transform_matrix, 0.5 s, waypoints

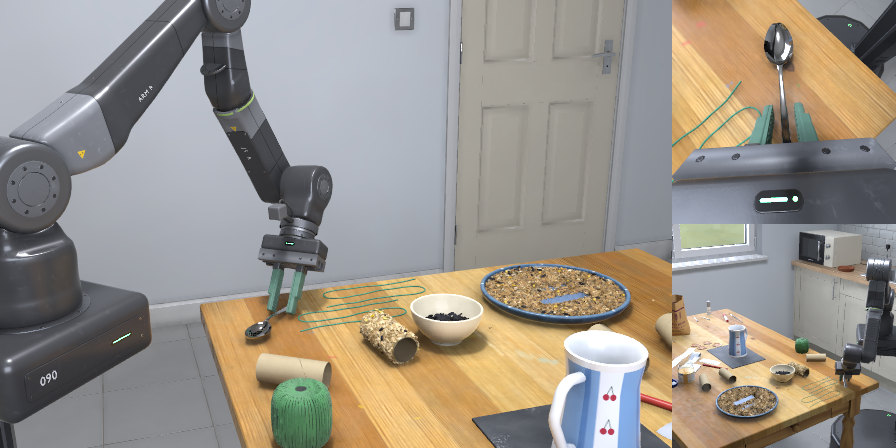R 235 375 17, 7 -57 -82, -99 -13 0, 26. Camera 899 -644 534, -46 84 -29, 88 47 -2
matrix: 0.106 -0.992 0.073 0.235 -0.811 -0.129 -0.571 0.375 0.576 0.001 -0.818 0.017; gripper: 0.026

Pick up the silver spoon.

matrix: 0.106 -0.992 0.073 0.235 -0.810 -0.129 -0.572 0.375 0.576 0.002 -0.817 0.016; gripper: 0.000
